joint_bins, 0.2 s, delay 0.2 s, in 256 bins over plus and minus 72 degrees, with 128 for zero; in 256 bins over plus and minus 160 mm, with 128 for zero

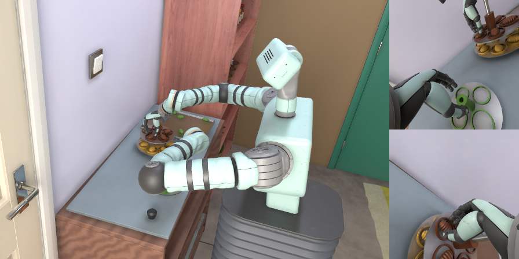R joints 64 50 -52 108 74 -108 110, 554 -168 110, -1 1 -100, 98 -22 -1, 22, tips 13 21 105, 17 56 105, 4 56 106. L joints 80 38 -79 126 72 -111 147, 416 7 86, 1 -14 -99, -100 -4 0, 45, tips 13 -10 104, 18 -68 105, 3 -68 105. Torso joints 223. Base. Camera 94 1142 948, 18 -85 -50, -95 -27 12

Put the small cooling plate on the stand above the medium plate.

129 128 128 128 130 127 128 70 128 128 128 128 128 128 128 128 128 128 128 128 128 128 128 128 143 128 128 128 128 128 128 128 128 128 128 128 128 128
